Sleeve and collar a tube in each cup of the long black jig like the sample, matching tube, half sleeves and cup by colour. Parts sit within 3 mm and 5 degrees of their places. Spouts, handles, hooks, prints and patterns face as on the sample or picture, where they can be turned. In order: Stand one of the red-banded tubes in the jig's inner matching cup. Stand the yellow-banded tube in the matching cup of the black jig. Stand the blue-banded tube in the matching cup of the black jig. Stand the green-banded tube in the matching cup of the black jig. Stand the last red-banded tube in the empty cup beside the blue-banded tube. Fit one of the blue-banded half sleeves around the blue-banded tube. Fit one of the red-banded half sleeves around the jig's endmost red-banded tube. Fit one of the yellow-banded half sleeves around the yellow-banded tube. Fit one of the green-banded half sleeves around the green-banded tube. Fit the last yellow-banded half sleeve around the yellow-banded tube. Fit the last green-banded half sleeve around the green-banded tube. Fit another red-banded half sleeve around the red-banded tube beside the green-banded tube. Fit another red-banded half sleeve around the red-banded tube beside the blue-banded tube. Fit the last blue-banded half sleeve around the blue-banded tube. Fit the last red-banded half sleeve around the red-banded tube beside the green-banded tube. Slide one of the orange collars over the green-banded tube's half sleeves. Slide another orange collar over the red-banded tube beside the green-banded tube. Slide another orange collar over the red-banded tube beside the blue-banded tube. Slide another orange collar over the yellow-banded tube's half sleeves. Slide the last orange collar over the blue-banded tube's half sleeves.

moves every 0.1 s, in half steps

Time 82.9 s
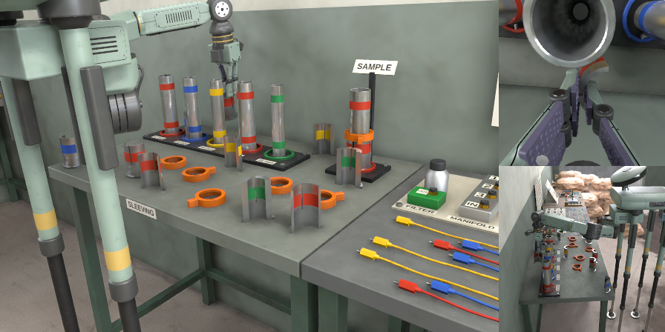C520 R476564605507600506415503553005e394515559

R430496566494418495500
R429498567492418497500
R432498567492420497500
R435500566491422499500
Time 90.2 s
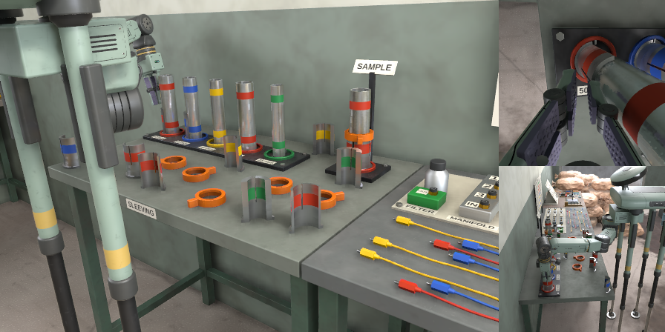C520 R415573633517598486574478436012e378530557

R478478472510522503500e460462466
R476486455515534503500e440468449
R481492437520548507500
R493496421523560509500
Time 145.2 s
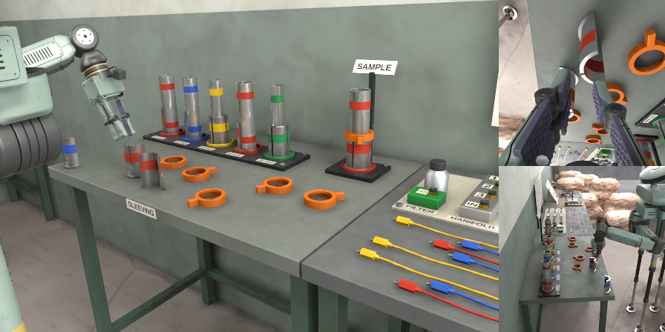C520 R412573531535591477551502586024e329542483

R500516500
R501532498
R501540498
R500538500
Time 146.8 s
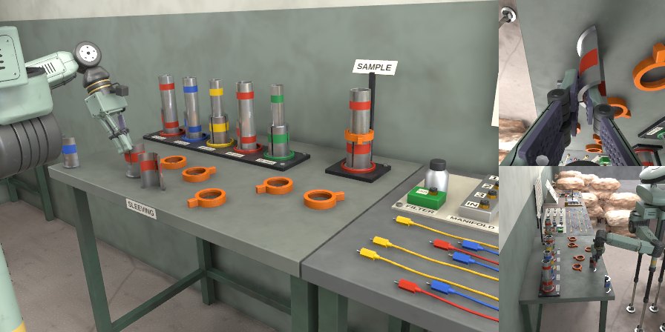C520 R412583531535591477551502586006e329548482

hold
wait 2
R500486503
R503470507501498498500
R504458522501496498500
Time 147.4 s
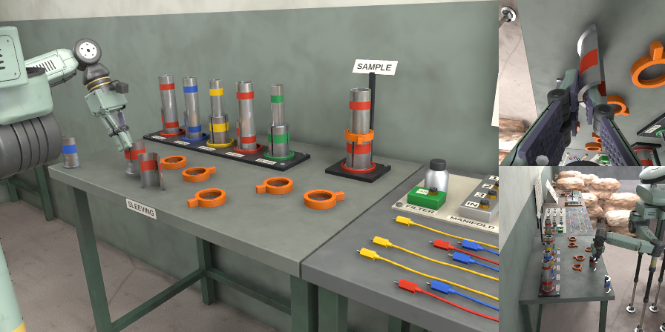C520 R412580531536590477551502586006e329546482

R506452544503492500500
R510456571506488499500
R515464595506484499500
R516474615507480497500
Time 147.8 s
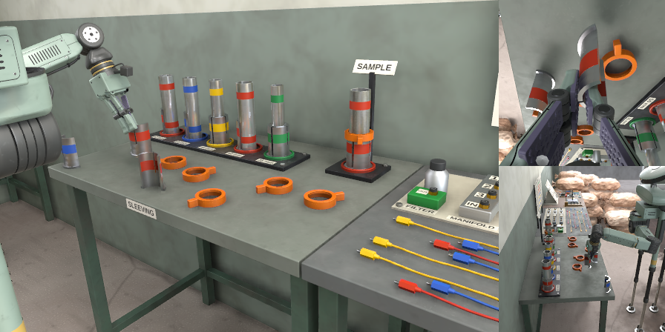C520 R414571545538591482543500590006e336540489

R518484622507478497500
R519490627510476497500
R521494628510474497500
R522496627508472499500
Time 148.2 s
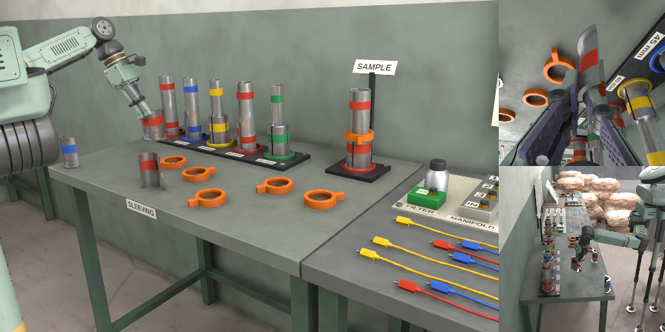C520 R418569571542590492528495596006e349537500

R523496625508470499500
R528500621508468499500
R533504622507466497500
R536506607506458502500
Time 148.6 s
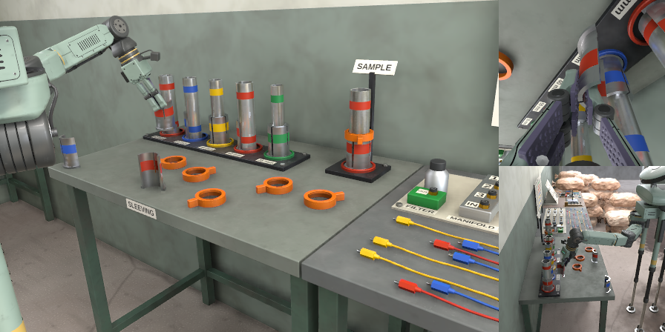C520 R424569597544590505507492599006e370534510

R535508585505450504500
R530508564504444505500
R525510548503442507500
R521512535503446507500
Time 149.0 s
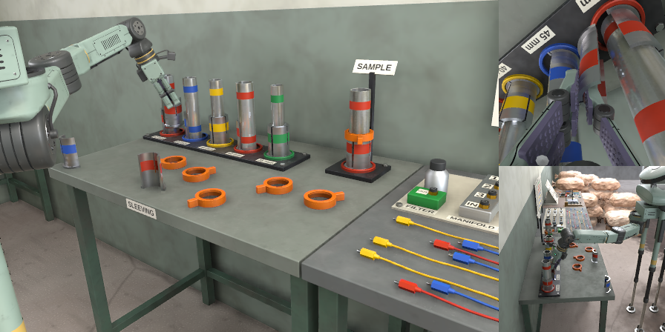C520 R431571611535591521470490595006e383533513

R517514524504454505500
R509516514503468502500
R506516509502480501500
R502510504
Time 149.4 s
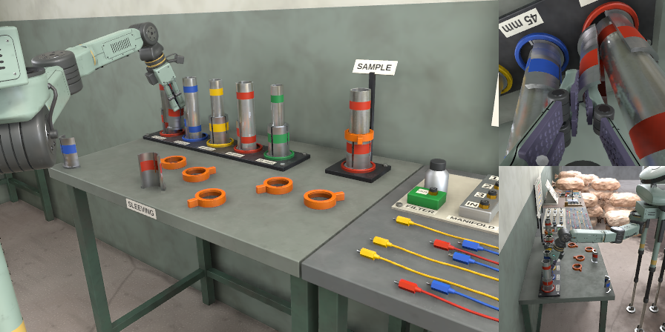C520 R433575615526592530448487584006e384533513

R502502501502498501500
hold
hold
R497502500504496505500
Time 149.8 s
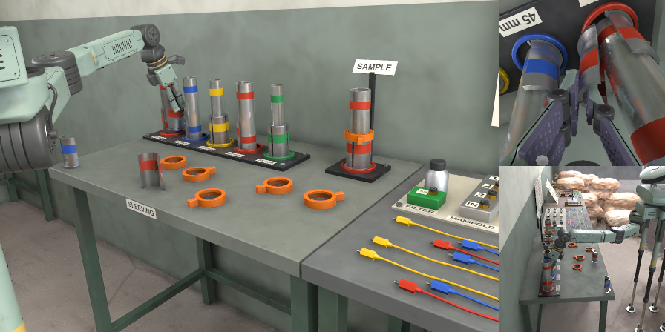C520 R434575615526592531447487584006e384533513

R496504502509494511500
R495504504509496511500
R494502505505500506500
R494504505503500502500
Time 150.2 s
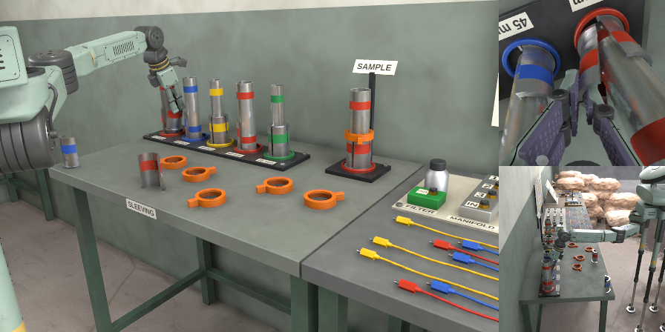C520 R433576616519591536446479581006e382532513

R496506505
R499510502502500501500
R500514500
R501514498
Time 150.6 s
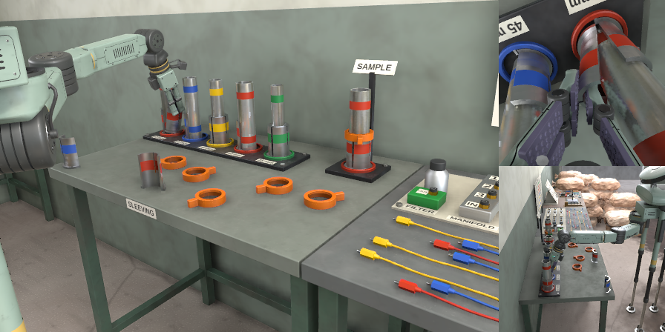C520 R432579616518591537446478581006e382533513

R501510498
R501506498
hold
hold
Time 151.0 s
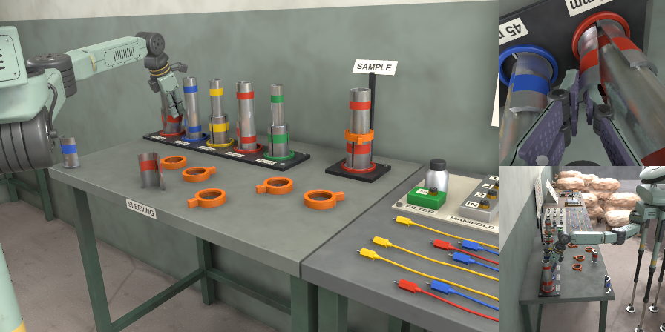C520 R432580616518591538446477581006e381534513

R501502498498500499510
R501502498498500499506
hold
hold
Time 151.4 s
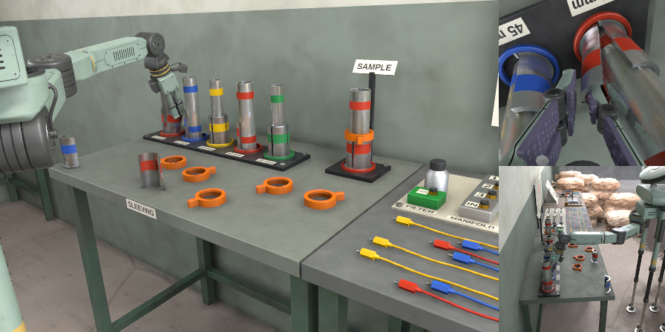C520 R433580616518591537446478581012e381534513

R498498499
R497492498
R494484495
R495478494
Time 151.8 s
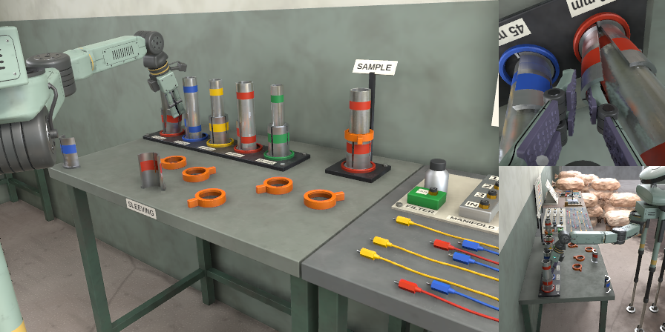C520 R432579615518591537446478581012e380533513

R493476493
R493474490500502500500
R486472482499506502500
R463470466495518506500
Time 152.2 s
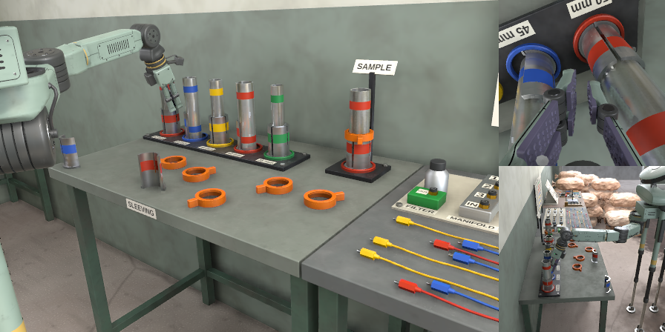C520 R430573613518591537448478582012e377530511

R440472447491532513500
R416478435487546515500
R407486428484556516514
R399492427483560513500
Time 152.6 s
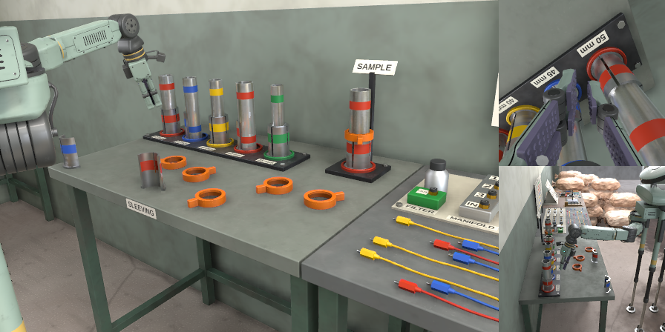C520 R414569600518595524477480595012e364527506

R398496426482562512500
R395500424481564509500
R401500426482564504500
R398502426482564502500
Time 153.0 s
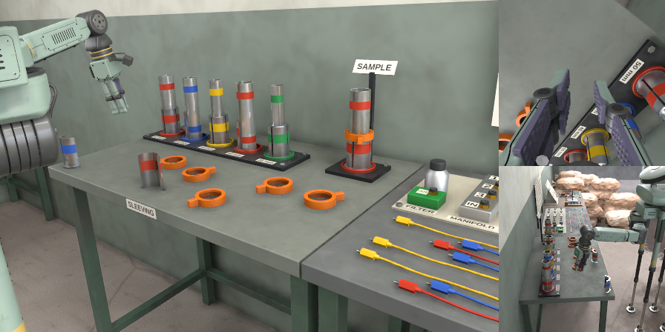C520 R393568585518598505522491597026e351527499

R399502427483564500500
R398504426482566497500e462496470
R401506429482564494500e468484469
R400508430481560492500e473474468
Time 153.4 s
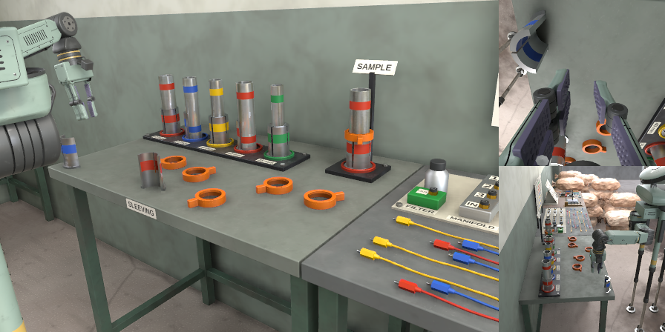C520 R372569570518597485563500577026e342526492

R412512437484554488500e478472472
R434518452487540491500e484486481
R461520472492526494500
R482516487
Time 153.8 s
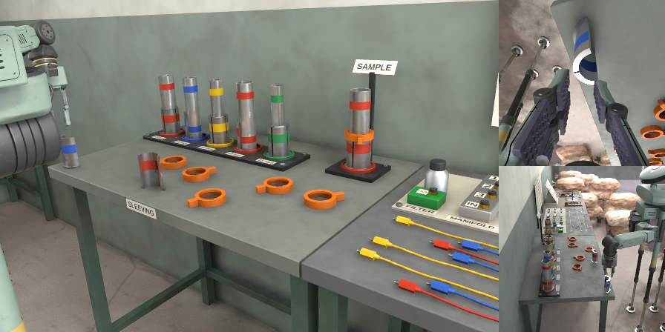C520 R358572560518594472583501555026e338524488

hold
hold
hold
hold
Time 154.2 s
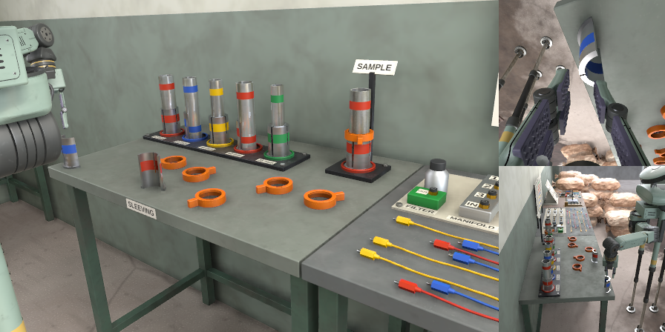C520 R357573559517594471584501554026e338524488

hold
R500516500
R499532502
R499540502
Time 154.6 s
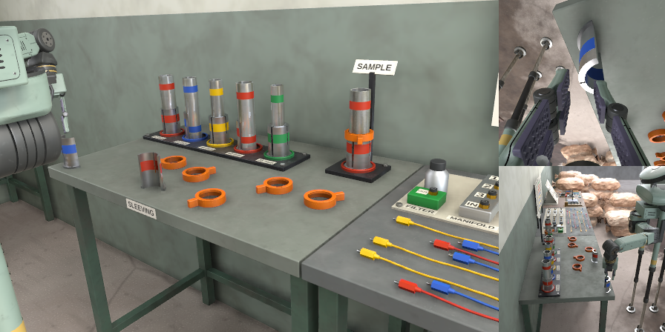C520 R357577560517594471584502554026e337526488

R500538500
R500530500
R500522500
hold
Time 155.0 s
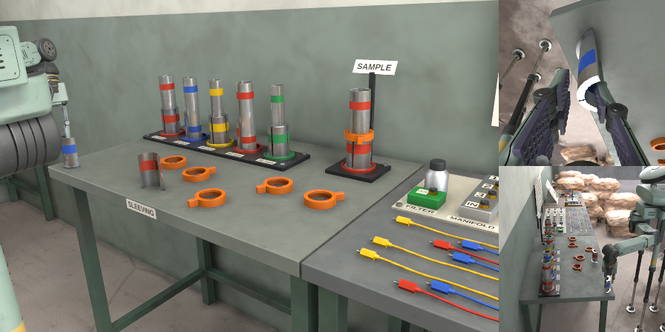C520 R357583560517594471584502554026e336529488

hold
hold
R500500500500500500474
hold
hold
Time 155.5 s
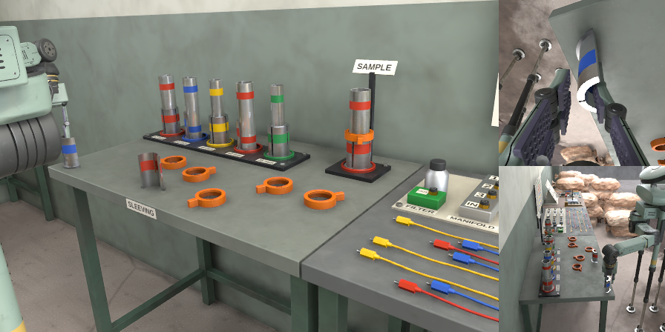C520 R357583560517594471584502554022e336529488

hold
hold
hold
hold
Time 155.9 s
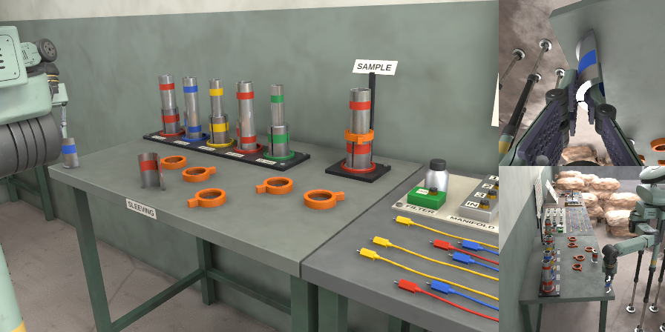C520 R357583559517594471584502554009e336529488

hold
hold
hold
R504486501
R510470503500498500500
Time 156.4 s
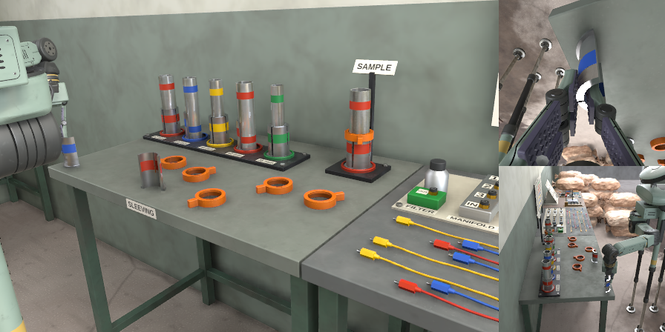C520 R358581560517594471584502554009e336529488

R527456510501492498500
R550452516501486498500
R582456527504480498500
R603466535504474498500
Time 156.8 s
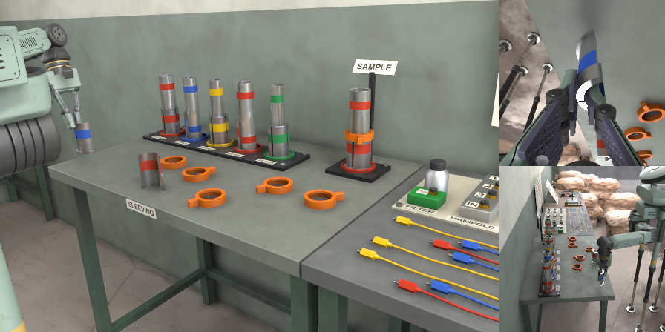C520 R371573564521594475577500564009e340525490

R616476537505468496500
R621484538505466496500
R625488538504466495500e543490529
R626492541504466495500e548490530
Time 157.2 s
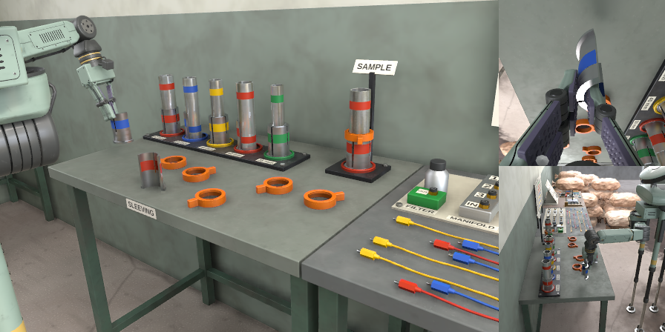C520 R396570572528594483559497580009e348523496

R623494542505464496500e549492531
R623494542505462496500e550492526
R623496542505460496500
R623498542505458496500
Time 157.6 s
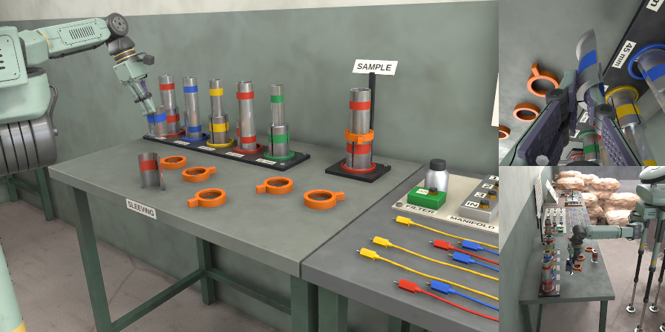C520 R422569581533594494535493594009e360522503

R618500541505454496500
R614500540505452496500
R604502540504444498500
R585504539504440501500
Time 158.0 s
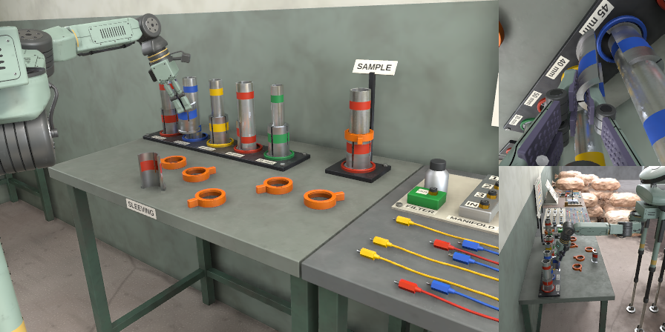C520 R445570589534594509498491600009e373520508

R563504536505438504500
R544506532504440505500
R527506527504444505500
R518510523505450506500
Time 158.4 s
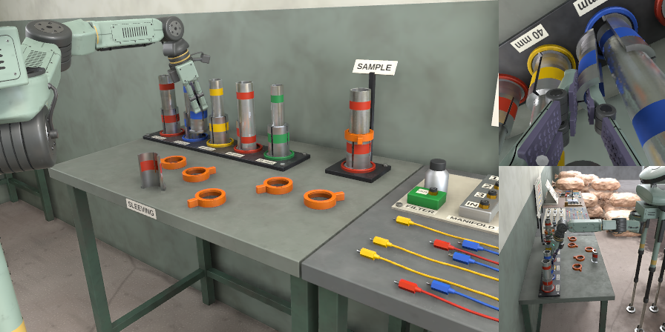C520 R454572595523594523458488590009e384516509

R510512517505464506500
R506514509502478504500
R502508504
hold
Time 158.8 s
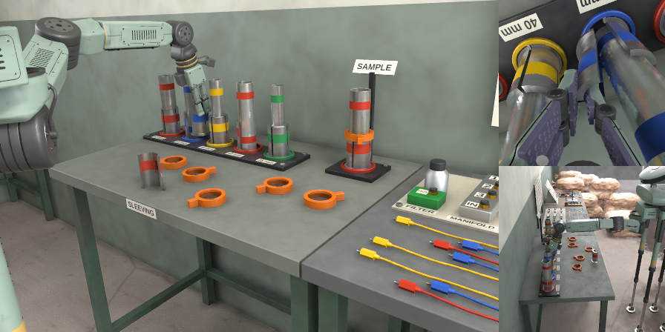C520 R456575597517595527447486583009e388516510

hold
R496498502505496504500
R492500504510494507500
R491500506509496509500e498498499
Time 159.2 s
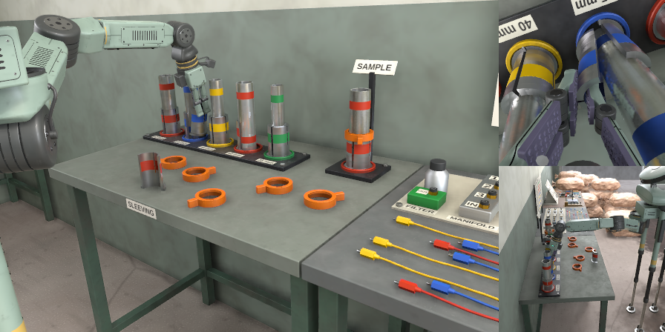C520 R455576597514594531445481581009e388514509

R491500506505498506500e498508503
R494504505
R496506502502500501500
R497508500
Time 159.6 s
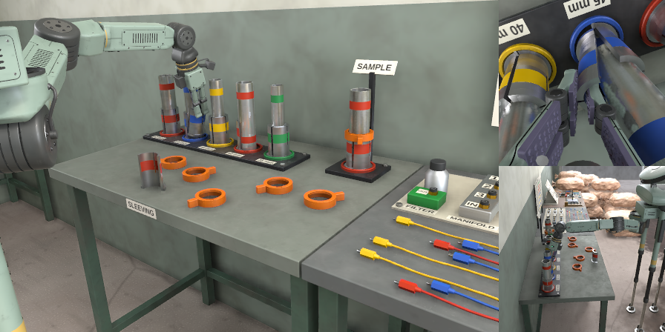C520 R454577598511594533445479581009e388516510

R500512500502500501500
R501512498
R502510497
R501504498
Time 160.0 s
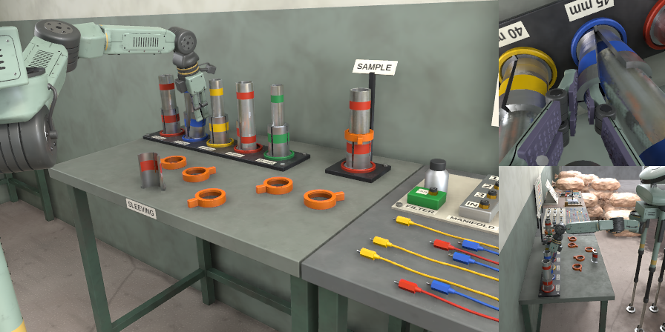C520 R454580598511594533445478581009e388517510

hold
hold
R501500498e496508502
Re489532509
Re485546511
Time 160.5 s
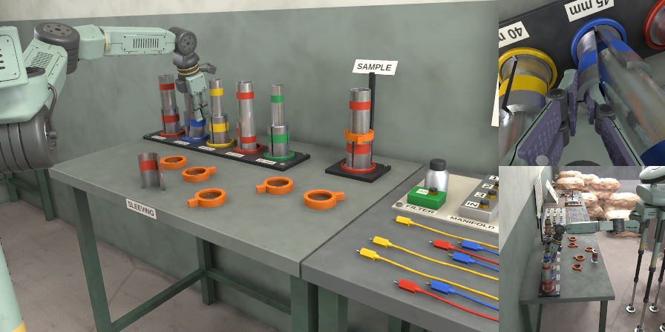C520 R454580598510594533445477581009e387519511

Re486550512
Re490548510
Re493554510
Re497548508
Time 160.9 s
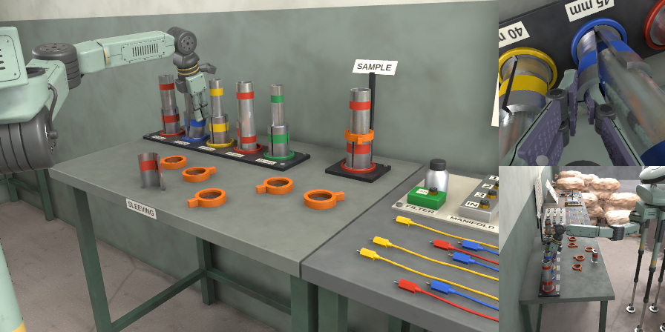C520 R454580598511594533445478581009e385530513

hold
hold
hold
R500502500500500500510
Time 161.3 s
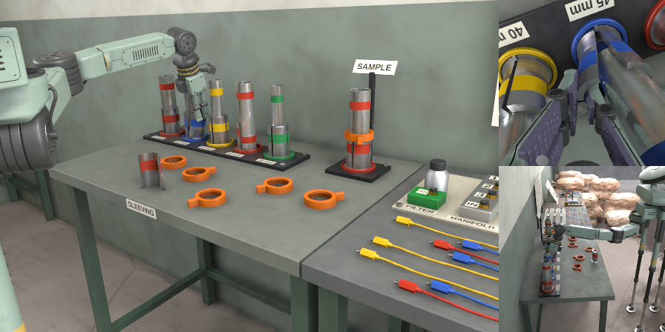C520 R454580598511594533445478581009e385533513

R500502500500500500504
R498500499
R497492498
R496482495
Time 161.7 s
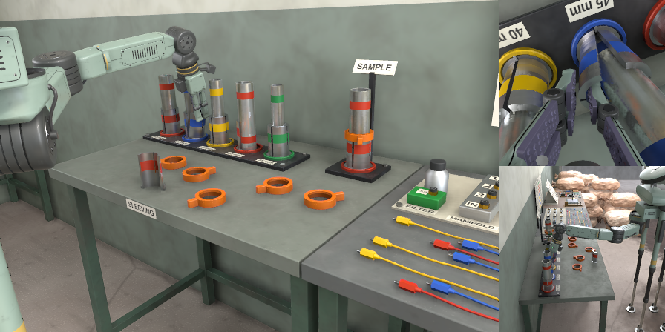C520 R454579598511594533445478581013e384533513

R495476494
R496476492
R494474491
R492472480498492499500
